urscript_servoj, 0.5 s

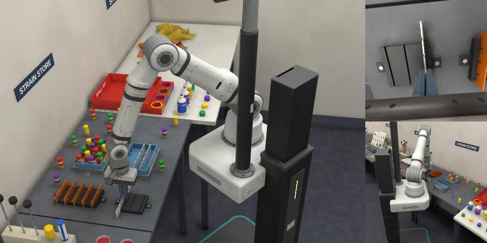R joints -70 45 112 0 23 -57, 230 460 33, 0 0 -100, 80 60 0, 1. Torso joints 532. Base. Camera -846 1051 1190, 63 -52 -57, -66 -75 -4
servoj([-1.2174, 0.7780, 1.9549, -0.0032, 0.4070, -0.9882])
rq_move(253)
set_torso([0.532])
set_base([0.000, 0.000, 0.0000])

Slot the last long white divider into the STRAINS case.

servoj([-1.2051, 0.6866, 1.9771, -0.0024, 0.4757, -1.0012])
rq_move(255)
